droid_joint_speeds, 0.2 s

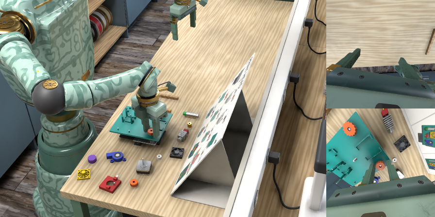R joints 86 41 -94 97 111 -97 20, 487 -204 75, 0 0 -100, 92 -39 0, 33. L joints 95 65 -92 113 121 -105 65, 432 317 151, 1 0 -100, -29 -96 0, 110. Torso joints 357. Base. Camera 973 -1252 1055, -31 73 -61, 94 34 -6

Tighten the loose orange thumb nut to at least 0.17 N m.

[-0.17, 0.00, 0.23, -0.01, -0.02, -0.19, -1.95, 0.70, 0.00, 0.00, 0.00, 0.00, 0.00, 0.00, 0.00, 0.00, 0.000, 0.000, 0.000, 0.00]
